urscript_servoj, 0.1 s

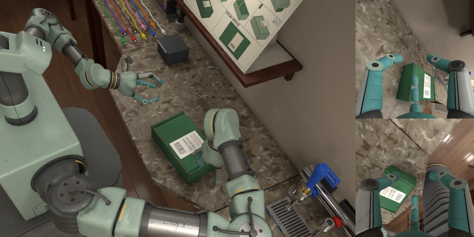R joints 86 47 -80 118 -134 117 29, 457 -215 181, 9 0 -100, -100 -2 -9, 71, tips 0 -43 147, 38 22 146, -37 22 147. L joints 66 64 -101 139 4 -66 -72, 490 191 152, 86 -34 -37, 35 -14 93, 60, tips 0 38 147, 32 -19 147, -33 -19 147. Torso joints 394. Base. Camera 18 -571 1075, 39 50 -77, 84 -54 7
servoj([1.4960, 0.8272, -1.3996, 2.0575, -2.3346, 2.0393, 0.5133]) # right
rq_move(128) # right
set_thumb([0.000, -0.043, 0.147]) # right
set_index([0.038, 0.022, 0.146]) # right
set_middle([-0.037, 0.022, 0.147]) # right
servoj([1.1509, 1.1106, -1.7582, 2.4245, 0.0719, -1.1484, -1.2598]) # left
rq_move(148) # left
set_thumb([0.000, 0.038, 0.147]) # left
set_index([0.032, -0.019, 0.147]) # left
set_middle([-0.033, -0.019, 0.147]) # left
set_torso([0.394])
set_base([0.000, 0.000, 0.0000])

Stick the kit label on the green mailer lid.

halt
